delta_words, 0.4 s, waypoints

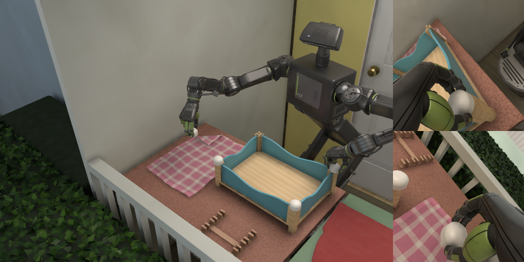R -82 1051 1486, -1 100 -4, -39 -4 -92, 37, tips 15 19 124, 24 70 125, 6 71 125, -10 43 56, -22 41 51. L 524 1126 1271, -3 100 1, 61 3 -79, 33, tips 15 -21 124, 25 -68 125, 4 -70 125, -10 -43 56, -22 -42 51. Base. Camera 1281, -4 58 82, 100 6 0

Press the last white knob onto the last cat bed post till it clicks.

R near 1 close 15t501522495i499490498m500489496r500500500l501500501 L right 2 up 3 tipaway 0 close 13t500487498i499505499m501509498r499499498l500500499 B500500500
